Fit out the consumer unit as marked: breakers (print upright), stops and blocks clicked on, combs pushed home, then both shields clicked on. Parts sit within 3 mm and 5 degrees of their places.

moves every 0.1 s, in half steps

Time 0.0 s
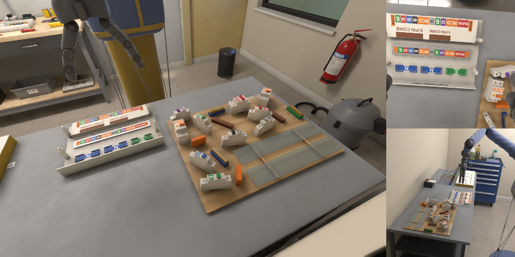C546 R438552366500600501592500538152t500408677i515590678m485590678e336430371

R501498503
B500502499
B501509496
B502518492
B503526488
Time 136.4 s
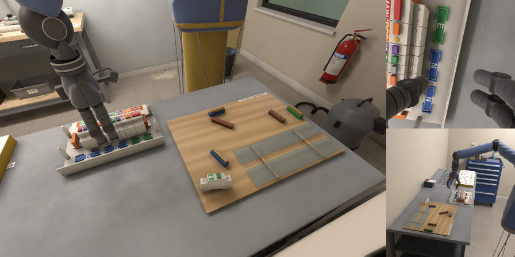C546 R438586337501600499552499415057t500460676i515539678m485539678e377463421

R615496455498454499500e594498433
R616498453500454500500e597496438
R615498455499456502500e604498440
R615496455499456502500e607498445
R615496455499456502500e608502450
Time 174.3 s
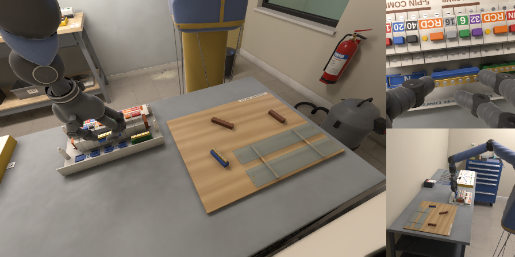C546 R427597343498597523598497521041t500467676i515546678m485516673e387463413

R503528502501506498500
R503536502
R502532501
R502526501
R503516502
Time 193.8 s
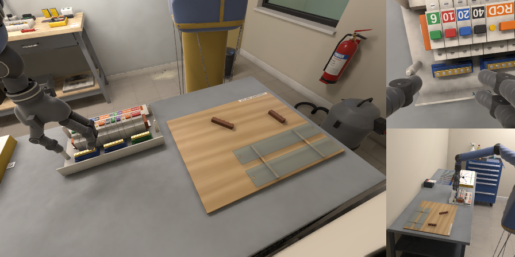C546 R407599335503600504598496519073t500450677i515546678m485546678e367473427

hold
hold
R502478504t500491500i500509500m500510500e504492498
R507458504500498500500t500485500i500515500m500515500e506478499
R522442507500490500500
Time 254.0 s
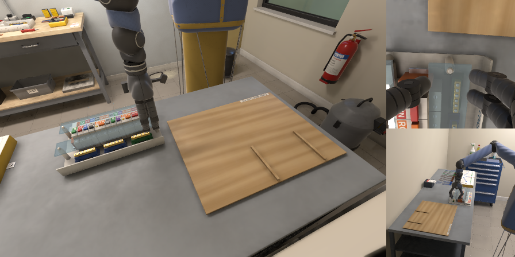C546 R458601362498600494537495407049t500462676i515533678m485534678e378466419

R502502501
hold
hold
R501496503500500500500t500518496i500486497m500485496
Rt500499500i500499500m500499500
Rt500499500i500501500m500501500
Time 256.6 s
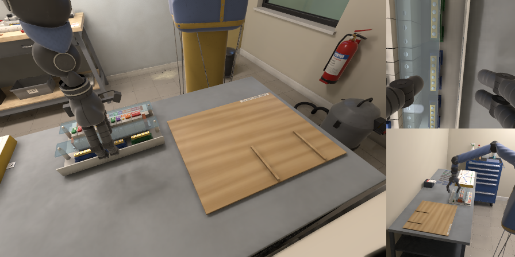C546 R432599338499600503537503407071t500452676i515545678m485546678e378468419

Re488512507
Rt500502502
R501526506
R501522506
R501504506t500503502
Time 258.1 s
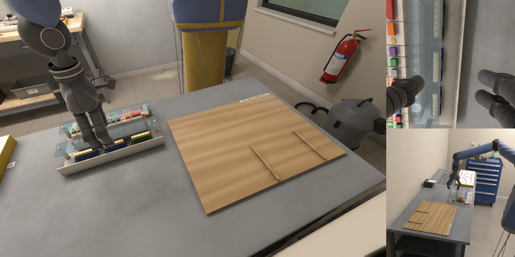C546 R431589339500600500537500407070t500453677i515545678m485546678e374462423

hold
R503496502
R503496502
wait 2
R501472503t500492500i500508500m500508500e501488503
R501446503t500483500i500517500m500516500e500474507
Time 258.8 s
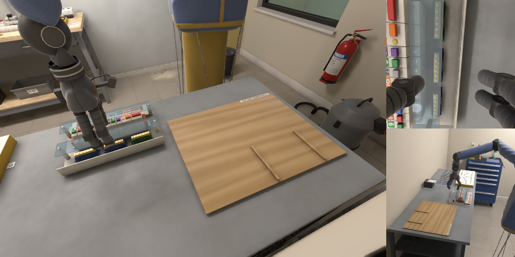C546 R432588339500600500537500407072t500452677i515546678m485547679e374461423

R503422502t500476500i500524500m500524500e502466508
R502414504t500472500i500527500m500527500e503464509
R503418502t500473499i500525500m500528499
R503430502t500478500i500522500m500523499
R502448501t500488500i500514499m500514499
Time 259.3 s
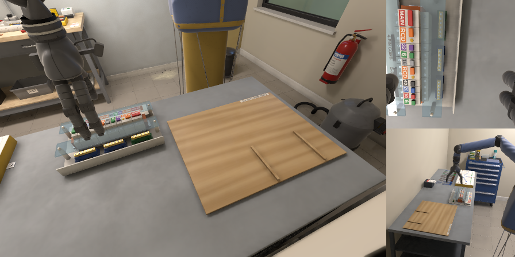C546 R432568339500600500537500407148t500413677i515584679m485585678e374451427

R502464501t500495500
R501480503t500498499
Rt500499499i500501500
hold
R503498502
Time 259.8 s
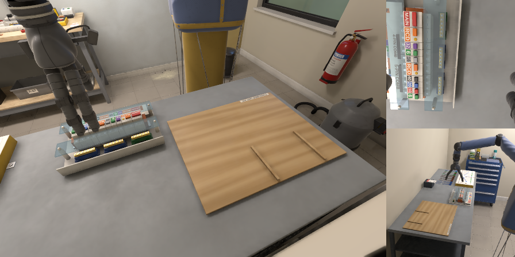C546 R432563339500600500537500407152t500408676i515591678m485591678e374449428

hold
hold
hold
hold
hold
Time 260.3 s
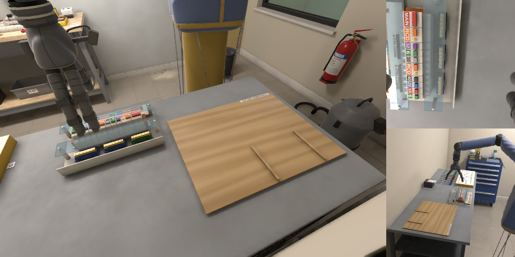C546 R432563339500600500537500407152t500408676i515591678m485591678e374449428

hold
hold
hold
hold
hold
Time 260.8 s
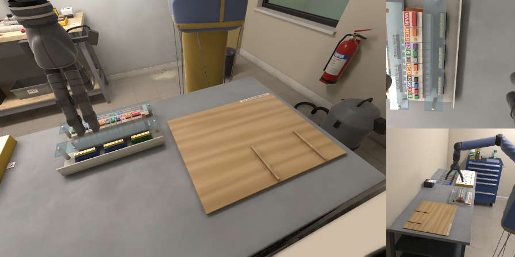C546 R432563339500600500537500407152t500408676i515591678m485591678e374449428

done
